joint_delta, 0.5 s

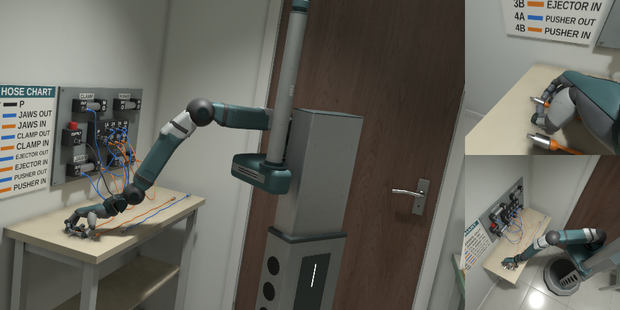R joints -69 80 74 -27 48, 285 672 -2, -27 53 -80, 84 53 7, 5, tips 18 32 106, 18 61 108, 6 44 74. Torso joints 746. Base. Camera -1160 1144 602, 79 -58 -18, -56 -81 15

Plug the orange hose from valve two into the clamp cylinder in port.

R501503499499499495t500511495i502487494m500500497 B500500500
